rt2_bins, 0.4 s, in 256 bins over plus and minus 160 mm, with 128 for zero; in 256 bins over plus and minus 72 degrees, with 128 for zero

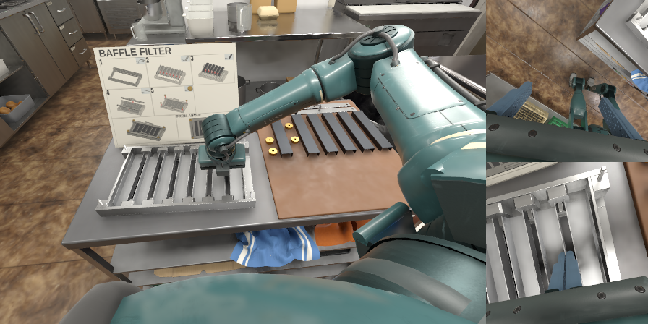R 485 -202 24, 31 -16 -94, -44 -90 0, 1. L 337 277 239, 0 1 -100, 0 -100 -1, 110. Base. Head -30 46. Camera 99 -40 492, 60 -35 -72, -50 -87 0

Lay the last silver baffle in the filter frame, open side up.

0 128 128 128 128 128 128 237 128 128 128 128 128 128 0 128 128 128 128 128
